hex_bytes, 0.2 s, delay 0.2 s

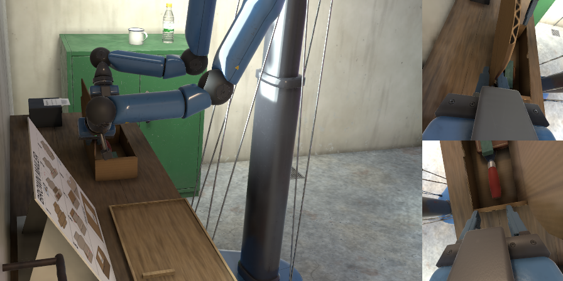R -312 635 1730, 16 86 -48, -95 0 -32, 60. L -303 591 1462, -24 64 73, 95 0 31, 18. Base. Camera 708, 2 37 93, 100 -6 0

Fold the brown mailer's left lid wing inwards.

8008008008008008005CB8097FD7FB80080080082D800800800
